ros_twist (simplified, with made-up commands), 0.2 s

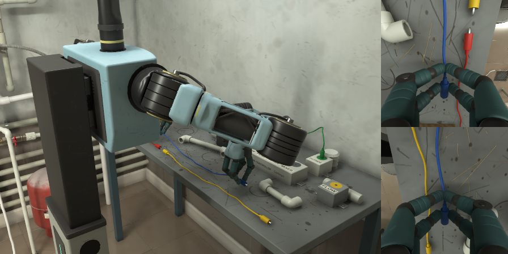R 387 -130 902, 0 0 -100, 100 2 0, 0, tips 19 -6 128, 19 4 127, -19 12 130, -19 -11 130. L 381 363 901, 0 0 -100, -100 -2 0, 0, tips 19 7 128, 19 -6 128, -19 -11 130, -19 12 131. Base. Camera -327 -917 1511, 52 77 -38, 82 -57 -2

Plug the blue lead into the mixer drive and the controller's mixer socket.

right_twist: {linear: {x: 0.000, y: 0.016, z: 0.060}, angular: {x: 0.00, y: 0.00, z: 0.00}}
right_gripper: {position: 0.000}
right_thumb: {thumb_x: 0.000, thumb_y: 0.000, thumb_z: 0.000}
right_index: {index_x: 0.000, index_y: 0.000, index_z: 0.000}
right_middle: {middle_x: 0.000, middle_y: 0.000, middle_z: 0.000}
right_ring: {ring_x: 0.000, ring_y: 0.000, ring_z: 0.000}
left_twist: {linear: {x: 0.003, y: -0.014, z: 0.057}, angular: {x: 0.00, y: 0.00, z: 0.00}}
left_gripper: {position: 0.000}
left_thumb: {thumb_x: 0.000, thumb_y: 0.000, thumb_z: 0.000}
left_index: {index_x: 0.000, index_y: 0.000, index_z: 0.000}
left_middle: {middle_x: 0.000, middle_y: 0.000, middle_z: 0.000}
left_ring: {ring_x: 0.000, ring_y: 0.000, ring_z: 0.000}
cmd_vel: {linear: {x: 0.000, y: 0.000}, angular: {z: 0.00}}
